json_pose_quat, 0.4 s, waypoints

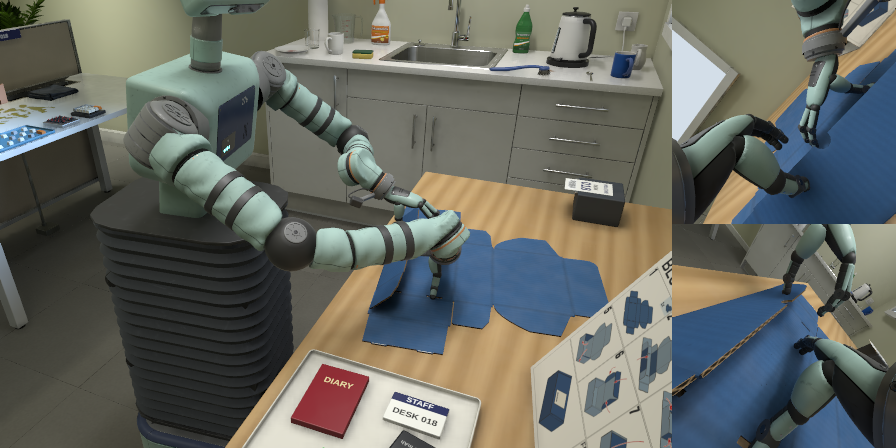R 575 -52 -2, 1 2 -100, 1 100 2, 81, tips 13 -31 89, 18 110 89, 3 111 90. L 520 45 63, 34 -2 -94, -94 4 -34, 51, tips 13 -8 105, 18 -72 105, 3 -72 105. Base. Camera 615 -1030 658, -23 85 -48, 97 26 -1
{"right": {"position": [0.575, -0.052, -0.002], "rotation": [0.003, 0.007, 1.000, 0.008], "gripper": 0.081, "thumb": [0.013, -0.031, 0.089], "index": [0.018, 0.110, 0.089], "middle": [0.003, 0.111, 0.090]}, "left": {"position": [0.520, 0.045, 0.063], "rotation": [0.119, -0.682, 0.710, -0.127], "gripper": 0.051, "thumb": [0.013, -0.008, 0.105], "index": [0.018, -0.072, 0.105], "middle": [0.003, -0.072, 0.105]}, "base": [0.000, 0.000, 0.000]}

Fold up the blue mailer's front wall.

{"right": {"position": [0.573, -0.054, -0.009], "rotation": [0.000, 0.004, 1.000, 0.002], "thumb": [0.013, -0.030, 0.090], "index": [0.018, 0.110, 0.090], "middle": [0.007, 0.103, 0.094]}, "left": {"position": [0.469, 0.076, 0.071], "rotation": [0.140, -0.641, 0.736, -0.165], "gripper": 0.046, "thumb": [0.013, -0.014, 0.104], "middle": [0.004, -0.073, 0.105]}}
